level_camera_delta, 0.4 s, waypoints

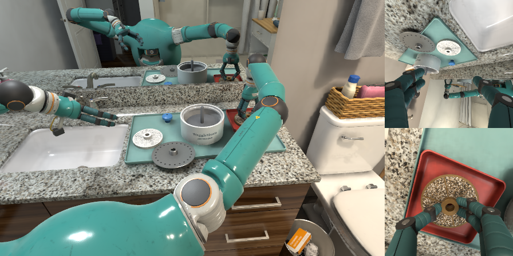R 240 543 833, 1 100 -1, -86 0 -50, 25, tips 0 -21 145, 12 21 147, -12 21 146. L -296 392 608, 54 62 57, -77 9 63, 92, tips 0 55 146, 12 -54 147, -12 -54 147. Base. Camera 581, -1 59 81, 100 1 0

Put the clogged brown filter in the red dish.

R500497500500500500505t500497500i500503500m500503500 L500500500500500500499t500500500i500500500m500500500
